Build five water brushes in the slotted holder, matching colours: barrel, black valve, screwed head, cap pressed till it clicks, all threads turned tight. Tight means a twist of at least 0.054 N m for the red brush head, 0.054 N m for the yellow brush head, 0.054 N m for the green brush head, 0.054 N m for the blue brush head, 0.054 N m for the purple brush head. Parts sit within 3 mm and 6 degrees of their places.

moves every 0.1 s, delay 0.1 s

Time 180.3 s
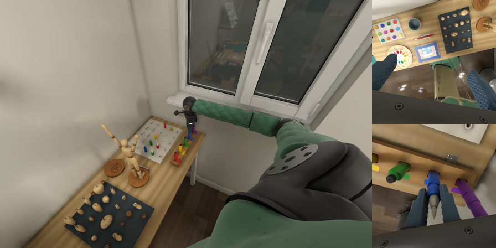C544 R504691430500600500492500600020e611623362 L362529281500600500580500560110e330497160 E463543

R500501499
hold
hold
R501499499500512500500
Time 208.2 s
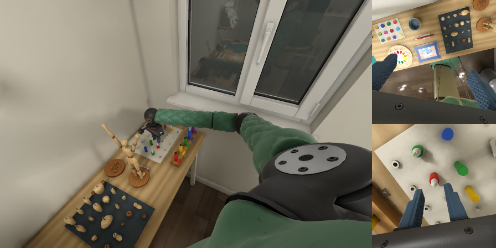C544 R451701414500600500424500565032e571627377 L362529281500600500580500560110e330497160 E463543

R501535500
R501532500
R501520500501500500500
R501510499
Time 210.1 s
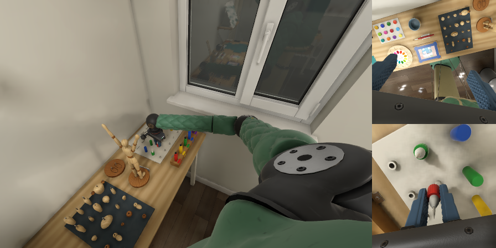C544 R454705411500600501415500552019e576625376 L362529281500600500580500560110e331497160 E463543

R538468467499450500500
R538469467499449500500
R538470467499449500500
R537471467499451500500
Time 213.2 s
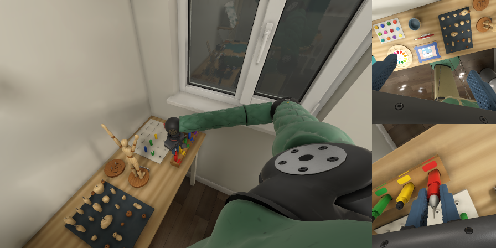C544 R483691385500600500436500423019e605605376 L362529281500600500580500560110e330497161 E463543

hold
R501500499
R501497499
R501496499
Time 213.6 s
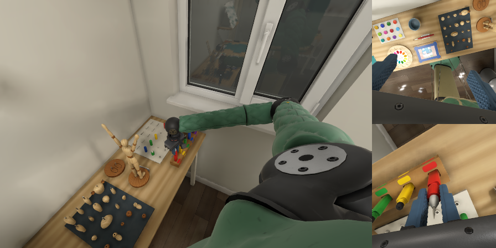C544 R483691385500600500436500423019e606605375 L361529281500600500580500560110e330497161 E463543

R501497499
R501500499
R501502499
R501503499
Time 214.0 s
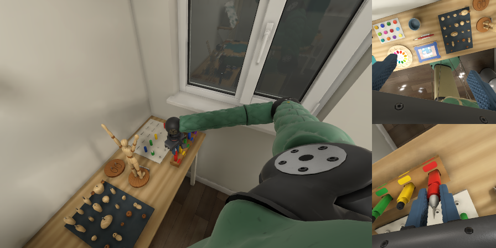C544 R483691385500600500436500423019e606605375 L362529281500600500580500560110e330497160 E463543

R501503499e493502503
R500504499
hold
hold
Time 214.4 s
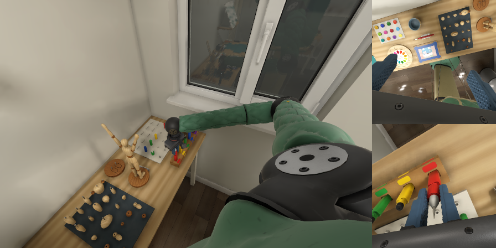C544 R483691385500600500436500423019e605604376 L361529281500600500580500560110e330497161 E463543

hold
R501500500
R501497501
R500497501
hold
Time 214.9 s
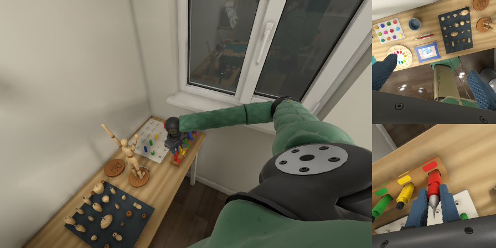C544 R483690385500600500436500423019e606604376 L361529281500600500580500560110e330497160 E463543

R500499498
R501501498
R501503499
R501503500
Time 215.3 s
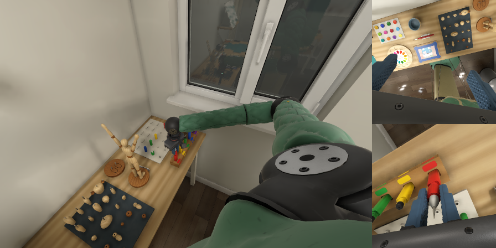C544 R483691385500600500436500423019e605604376 L362529281500600500580500560110e330497160 E463543

hold
R501504499
hold
hold
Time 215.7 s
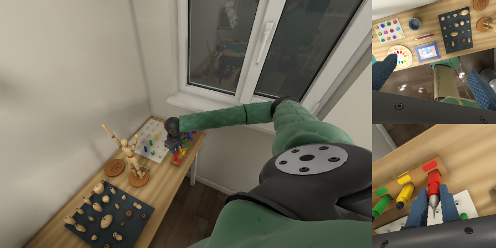C544 R483691386500600500436500423019e605604376 L361529281500600500580500560110e330497161 E463543

R501500500
R502497499
hold
R501497499
R501499499
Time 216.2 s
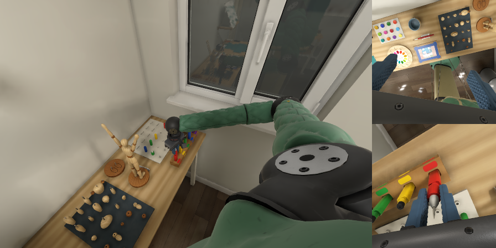C544 R483690385500600500436500423019e606604376 L362529281500600500580500560110e330497160 E463543

R501501499
R501503499
R500503499
R500504500
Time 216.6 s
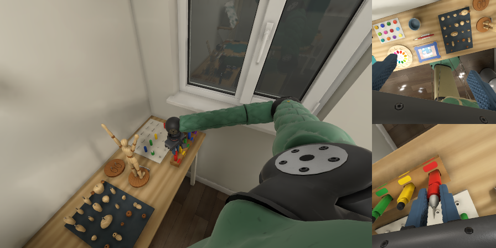C544 R483691385500600500436500423019e606604376 L362529281500600500580500560110e330497161 E463543

hold
hold
hold
R501500498
R500497498
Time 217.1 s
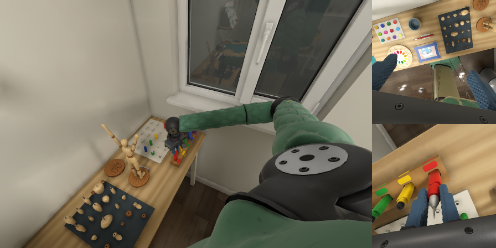C544 R483691386500600500436500423019e605604376 L361529281500600500580500560110e330497161 E463543

hold
R500497499
R501499498
R500501498
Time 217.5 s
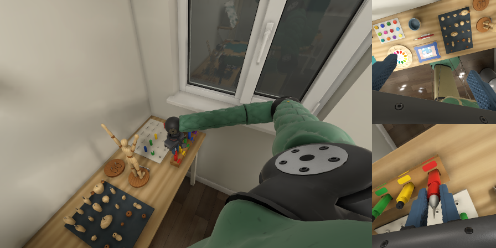C544 R483690385500600500436500423019e606604376 L362529281500600500580500560110e330497160 E463543

R500503499
R500503500
R501504500
hold
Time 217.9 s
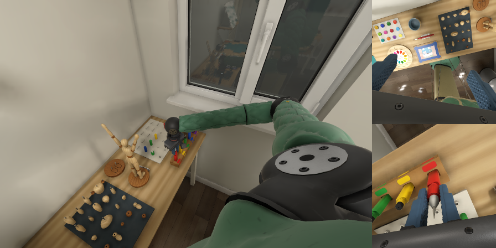C544 R483691385500600500436500423019e605604376 L361529281500600500580500560110e330497161 E463543

hold
R501499499
R501492499
R501481500
R501472500
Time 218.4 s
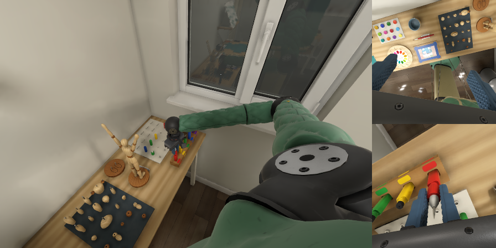C544 R483688385500600500436500423019e606603376 L361529281500600500580500560110e330497160 E463543

R501474499
R501482499500501499500
R500490499
hold
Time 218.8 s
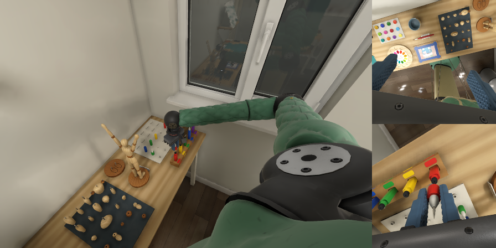C544 R483680385500600500435500424019e607600377 L362529281500600500580500560110e330497161 E463543

hold
hold
R501506499
R501513498
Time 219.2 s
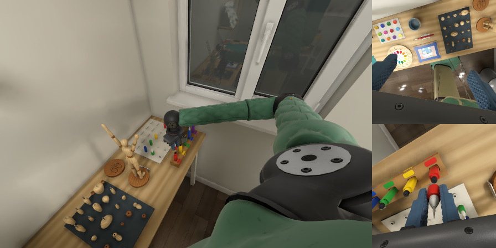C544 R483681385500600500435500424019e607601377 L362529281500600500580500560110e330497160 E463543

R501518498
R500517499
R500513500
R501508499
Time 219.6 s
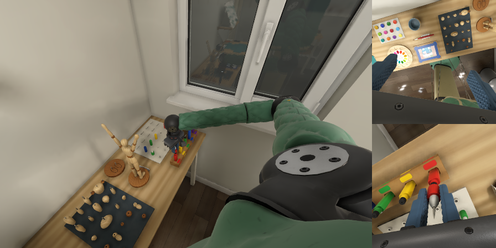C544 R483688385500600500435500424019e605604376 L362529281500600500580500560110e330497160 E463543

R501504499
R501502499
hold
hold
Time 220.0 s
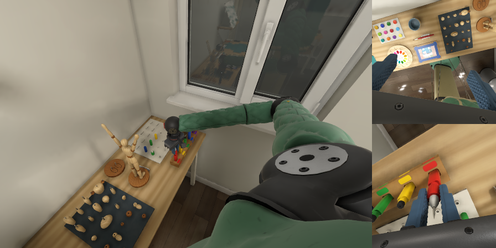C544 R483690385500600500435500424019e605604376 L362529281500600500580500560110e330497160 E463543

R500499499
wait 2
R500500499
R500502499500499500500
R500503499
R501503499
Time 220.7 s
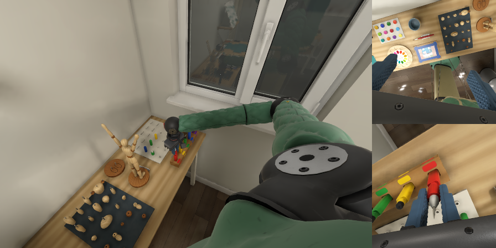C544 R483691385500600500436500424019e605605376 L362529281500600500580500560110e330497160 E463543

R501503499
hold
hold
hold
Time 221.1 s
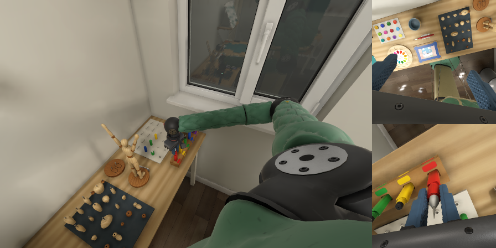C544 R483691385501600500436500423019e605605376 L361529281500600500580500560110e330497161 E463543

R501500499
R502497498
hold
R501497499
R500499499
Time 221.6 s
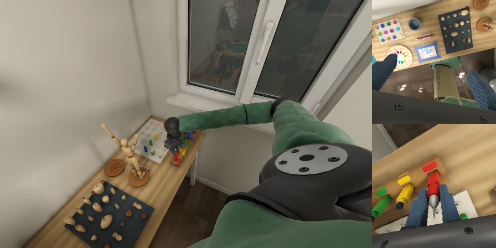C544 R483690385500600500436500423019e605604376 L362529281500600500580500560110e330497160 E463543

R500501499
R501503499
R501503499
hold
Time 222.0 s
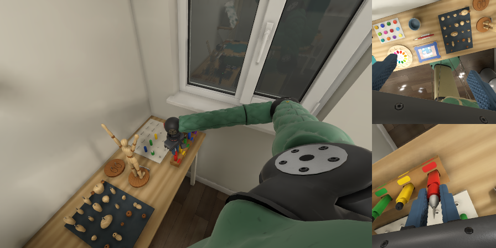C544 R483691385500600500436500423019e605605376 L362529281500600500580500560110e330497161 E463543

hold
hold
R500500500
R500497501
R500496501
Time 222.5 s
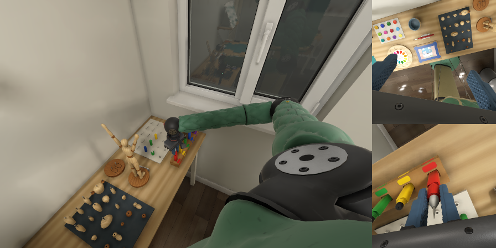C544 R483691385501600500436500423019e605605376 L361529281500600500580500560110e330497161 E463543

hold
R501500499
R501502498
R500503498
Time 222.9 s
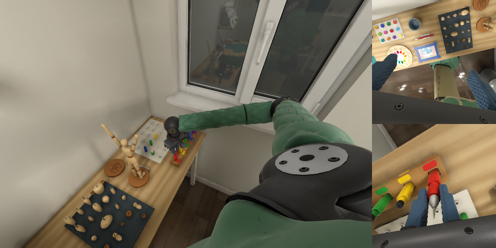C544 R483691385500600500436500423019e605605376 L362529281500600500580500560110e330497160 E463543

R500503499
hold
hold
R501500500
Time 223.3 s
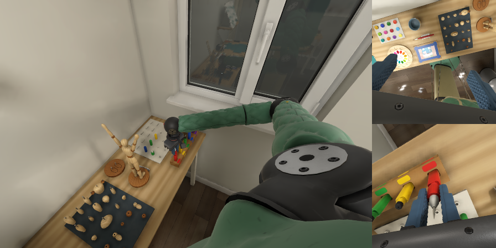C544 R483691385501600500436500423019e605605376 L361529281500600500580500560110e330497161 E463543

R502497499
R502496499
hold
R501499499
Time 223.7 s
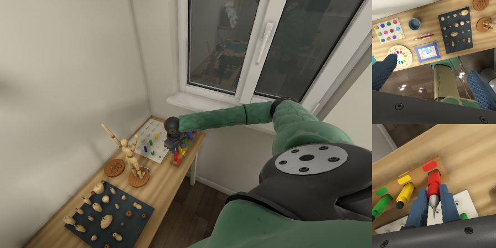C544 R483690385500600500436500423019e605604376 L362529281500600500580500560110e330497160 E463543

R501502499
R500504499
R500503499
hold
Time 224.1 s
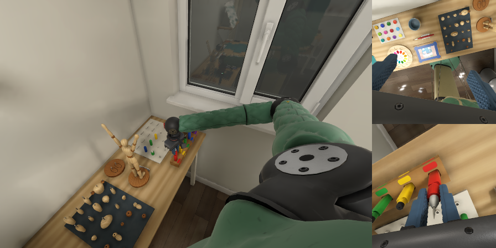C544 R483691385500600500436500423019e605605376 L362529281500600500580500560110e330497161 E463543

R501503500
hold
hold
R500500499
R500497498
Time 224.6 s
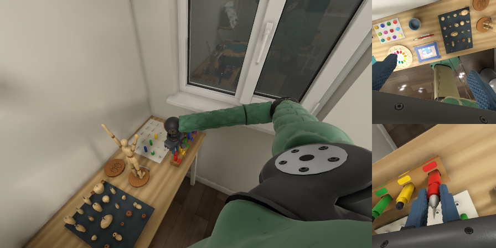C544 R483691385501600500436500423019e605605376 L361529281500600500580500560110e330497161 E463543

R500496498
R500497499
R500500499
R501502499
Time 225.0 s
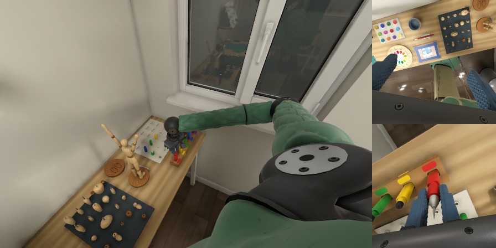C544 R483690385500600500436500423019e605605376 L362529281500600500580500560110e330497160 E463543

R501503499
R501503499
hold
hold
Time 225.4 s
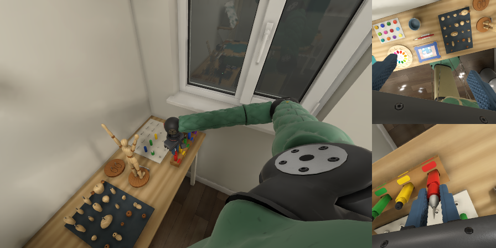C544 R483691385500600500436500423019e605605376 L362529281500600500580500560110e330497161 E463543

R502500499
R503497499
hold
hold
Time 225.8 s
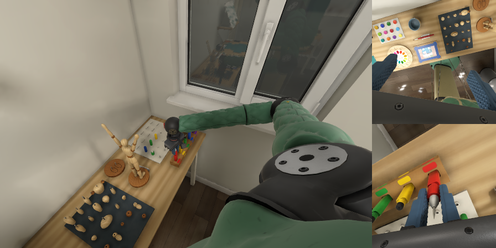C544 R483690385500600500436500423019e606604375 L361529281500600500580500560110e330497160 E463543

R501499499
R500501499
R500503499
R500503499
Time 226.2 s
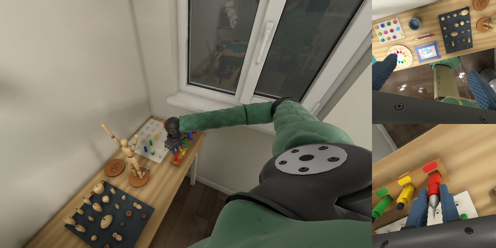C544 R483691385500600500436500423019e605605376 L362529281500600500580500560110e330497161 E463543

hold
hold
hold
R500500500
R499497501
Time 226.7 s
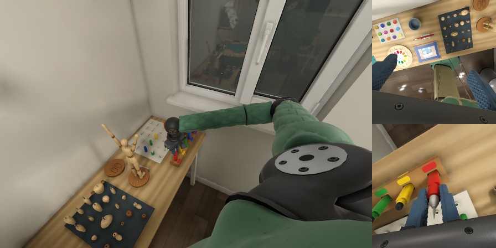C544 R483691385500600500436500423019e605605376 L361529281500600500580500560110e330497161 E463543

R499496501
R500497500
R501500499
R501502498
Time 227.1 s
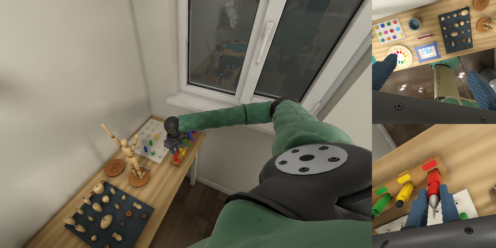C544 R483690385500600500436500423019e605605376 L362529281500600500580500560110e330497160 E463543

R501503498
R500503499
hold
hold
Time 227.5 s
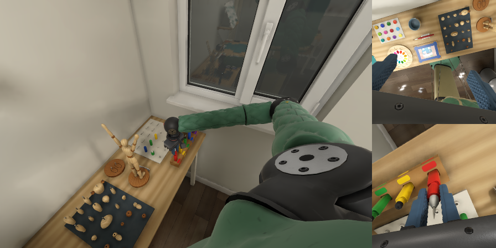C544 R482691386501600500436500423019e604605376 L361529281500600500580500560110e330497161 E463543

hold
hold
R502500498
R503497497
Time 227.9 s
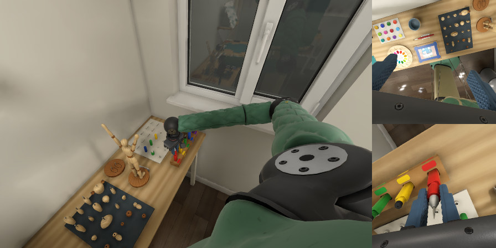C544 R483691385501600500436500423019e605605376 L361529281500600500580500560110e330497161 E463543

R502496497
R501497498
R501500499
R501502499
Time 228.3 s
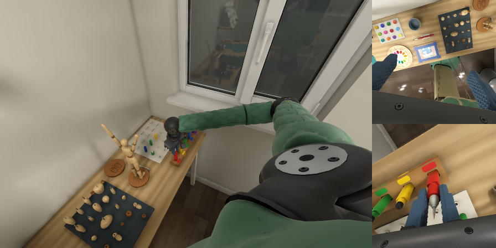C544 R483690385500600500436500423019e605605376 L362529281500600500580500560110e330497160 E463543

R500503499
R500503499
hold
hold
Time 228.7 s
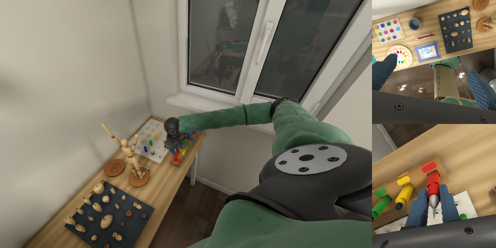C544 R483691385501600500436500423019e605605376 L361529281500600500580500560110e330497161 E463543

R501498500
R501492500
R501481501
R501473500
R500474499
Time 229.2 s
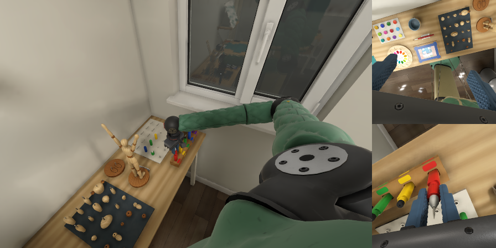C544 R483686385500600500436500423019e606602376 L362529281500600500580500560110e330497160 E463543

R500482499
R500490499
hold
hold
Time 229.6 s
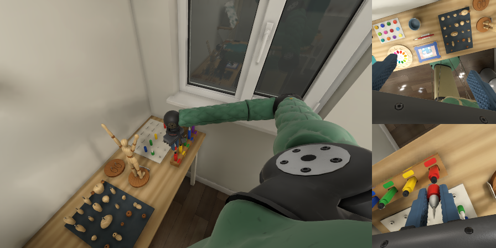C544 R483680385500600500436500423019e607601377 L362529281500600500580500560110e330497161 E463543

hold
R501506499
R502514499
R502518499e494507500
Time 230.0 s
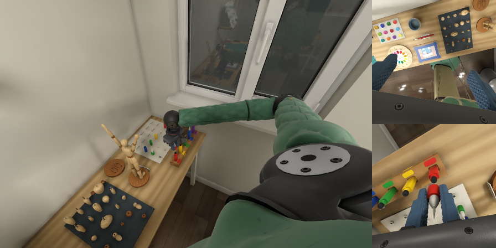C544 R483682385500600500436500423019e606602376 L362529281500600500580500560110e330497160 E463543

R501516499e494505501
R500513500
R500509499
R501504499
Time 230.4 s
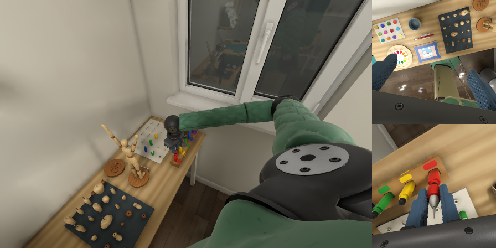C544 R483689385500600500436500423019e605604376 L362529281500600500580500560110e330497160 E463543

R501502499
hold
hold
R500498499
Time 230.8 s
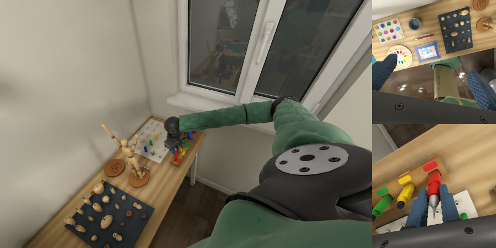C544 R483690385500600500436500423019e605604376 L362529281500600500580500560110e330497160 E463543

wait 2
R500500499
R500501499
R501503499
R501503499
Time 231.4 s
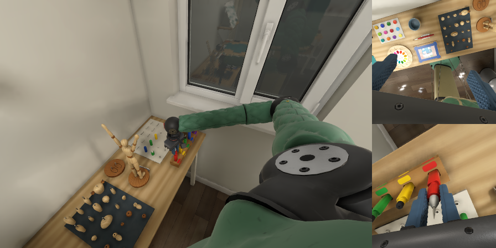C544 R483691385500600500436500423019e605604376 L362529281500600500580500560110e330497160 E463543

R501502499
hold
hold
hold
